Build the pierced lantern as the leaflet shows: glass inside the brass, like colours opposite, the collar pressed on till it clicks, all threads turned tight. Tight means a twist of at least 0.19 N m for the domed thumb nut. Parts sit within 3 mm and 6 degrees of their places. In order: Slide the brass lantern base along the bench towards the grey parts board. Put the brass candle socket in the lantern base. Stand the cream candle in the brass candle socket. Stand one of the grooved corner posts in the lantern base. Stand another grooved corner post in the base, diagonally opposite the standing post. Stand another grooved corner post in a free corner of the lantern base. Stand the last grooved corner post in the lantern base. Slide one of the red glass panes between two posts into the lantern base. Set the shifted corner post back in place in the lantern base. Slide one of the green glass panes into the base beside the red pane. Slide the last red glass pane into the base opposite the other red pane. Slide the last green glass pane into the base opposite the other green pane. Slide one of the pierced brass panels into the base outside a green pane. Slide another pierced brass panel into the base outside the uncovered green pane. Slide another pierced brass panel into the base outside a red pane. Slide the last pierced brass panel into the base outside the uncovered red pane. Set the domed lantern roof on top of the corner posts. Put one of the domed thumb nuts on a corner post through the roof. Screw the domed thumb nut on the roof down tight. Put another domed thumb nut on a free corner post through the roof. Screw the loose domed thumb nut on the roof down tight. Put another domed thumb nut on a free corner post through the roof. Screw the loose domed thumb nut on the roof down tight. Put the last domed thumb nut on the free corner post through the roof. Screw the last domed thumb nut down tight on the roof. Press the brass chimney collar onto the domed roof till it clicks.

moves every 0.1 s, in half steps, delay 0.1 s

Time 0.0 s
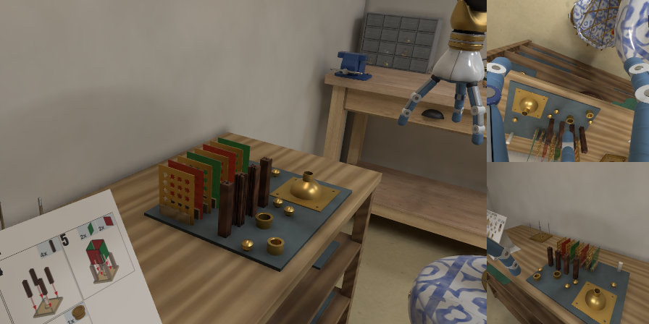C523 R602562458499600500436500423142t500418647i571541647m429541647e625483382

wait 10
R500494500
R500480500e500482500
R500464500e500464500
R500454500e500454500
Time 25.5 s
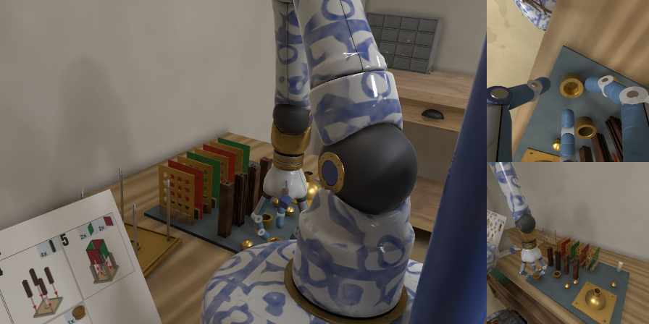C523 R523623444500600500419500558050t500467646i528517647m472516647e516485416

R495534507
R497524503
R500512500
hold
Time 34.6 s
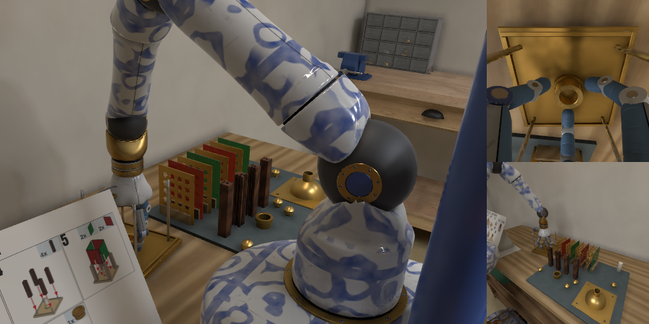C523 R446627439498600499439500579050t500467646i528516647m472516647e475501395

R499468498
R500478500
R501490502
hold
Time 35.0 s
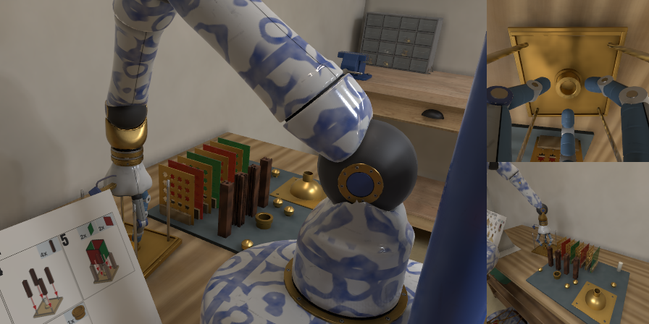C523 R446622439498600499439500579050t500467646i528516647m472516647e476498394

R500500500
R500498500t500501500i498499500m502499500
R500484500t500504500i495498500m505497500
R500464500
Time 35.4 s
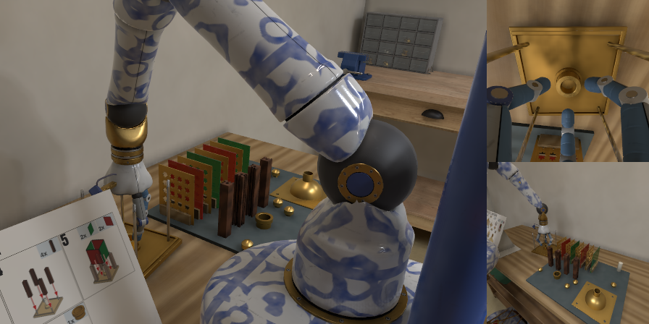C523 R446620439498600499439500579046t500468646i527515647m474515647e477497393

R501438502t500504501i495497500m505497500
R502418506t500504501
R505406522t500501500
R509404539500502497500t500505498i493496497m507496497
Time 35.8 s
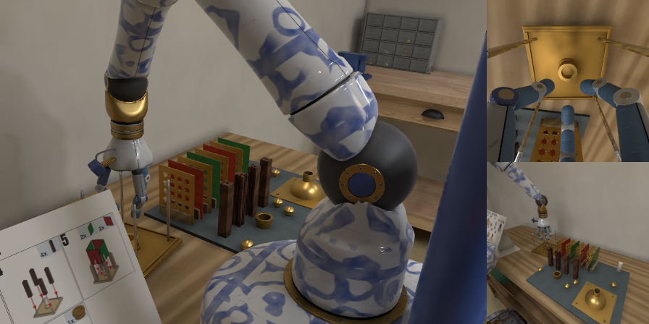C523 R446604441498600499439499579036t500473647i522513647m478513647e483489390

R516418564t500502500i499500500m500500499
R521438583502502499500m498501500
R526460598500504500500i503501501
R528476604500504497500
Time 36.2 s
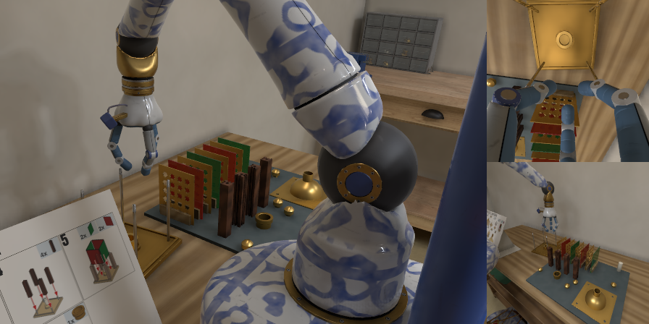C523 R451590457498600499440500580033t500475647i521512646m479512646e487489395

R529486608500504497500i501500500e492540560
R528490607502504499500
R524502596
R523516582502502499500
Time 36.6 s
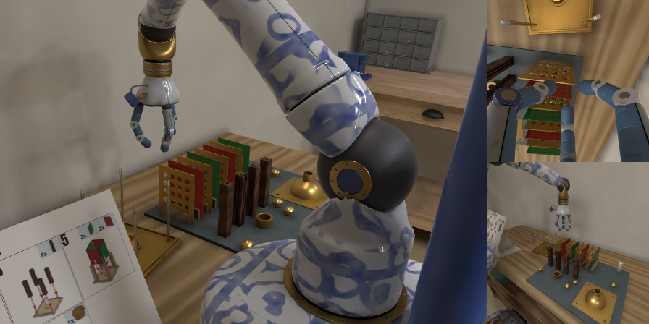C523 R456588479500600499442501582034t500475647i522512646m478513646e486498409

R513528551
R505534522
R502524506
hold
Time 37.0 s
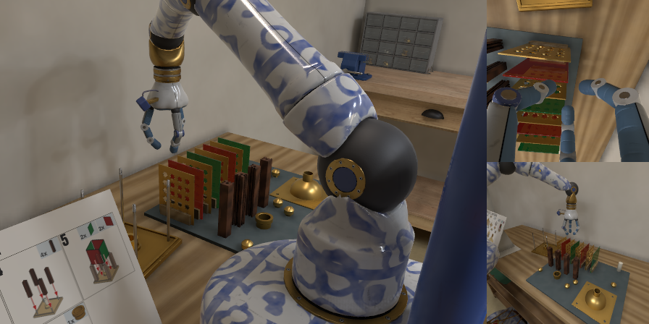C523 R458594486501600499443501582034t500475647i522512646m478513646e486504415

hold
hold
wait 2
B500497500
B500490500
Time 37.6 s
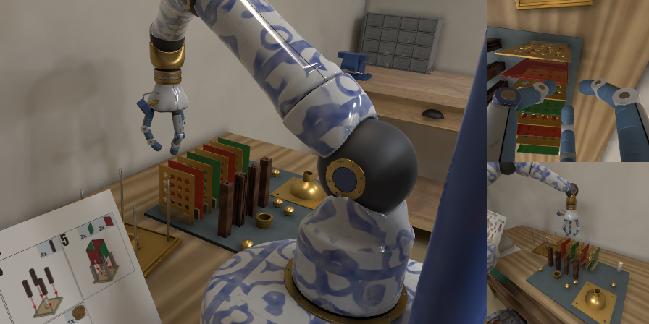C523 R458594486500600500443500582034t500475647i522512646m478513646e486504416

B501482500
B501474500
B501466500
B501459501
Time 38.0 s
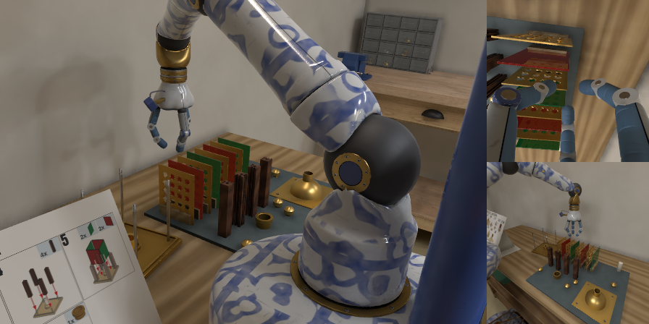C523 R462594492501600500443500582034t500475647i522512646m478513646e489504421

R501500502 B501454501
B501449501
B502445500
B502443500
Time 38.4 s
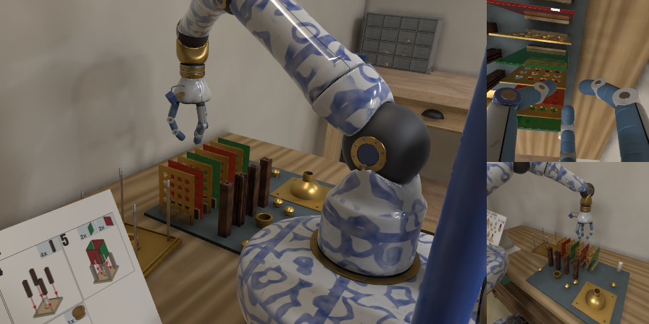C523 R472594511501600500443500582034t500475647i522512646m478513646e502504443

B502442500
B501442501
B501443501
B501445501
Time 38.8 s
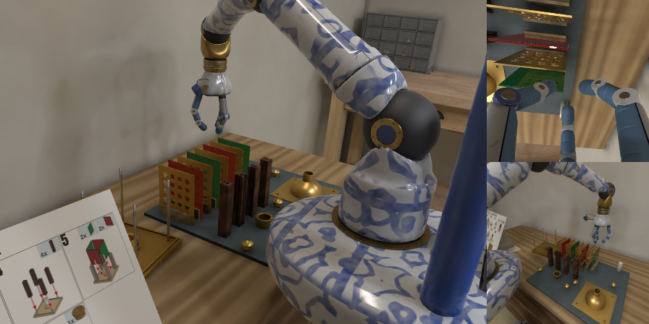C523 R485594533500600500442500582034t500475647i522512646m478513646e514504464

B502449500
B502454500
B501460500
B501467500
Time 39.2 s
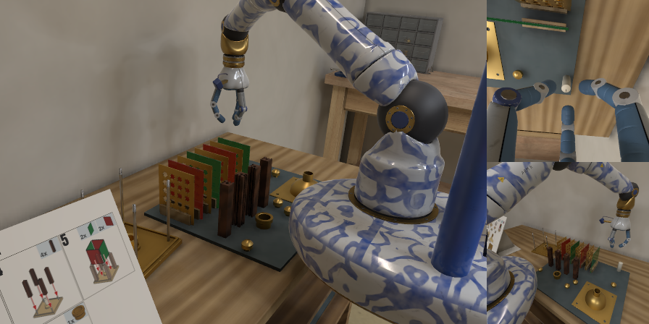C523 R495594551500600500442500582034t500475647i522512646m478513646e524504482

B501474500
B501482500
B500490501
hold
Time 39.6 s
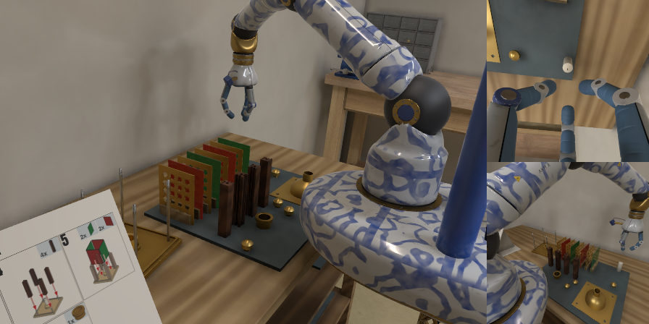C523 R500594560500600500442500582034t500475647i522512646m478513646e528504489

hold
hold
hold
R499514496
